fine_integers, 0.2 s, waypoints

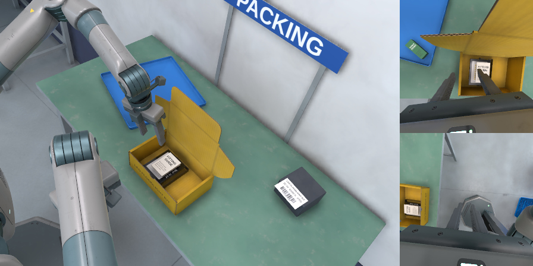R 330 -264 1059, 2 -6 -100, -96 -28 0, 26. L 586 27 924, 21 -4 -98, 47 -88 13, 68. Base. Camera 308 -636 1827, 37 52 -77, 89 -45 12
33043,-26381,105882,24844,-18552,842,2591,58576,2676,92401,29476,7513,2919,6817,0,0,0

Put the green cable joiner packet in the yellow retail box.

33048,-26411,105872,24835,-18549,858,2591,57171,9593,92914,28111,10232,2961,4817,8,-16,-1
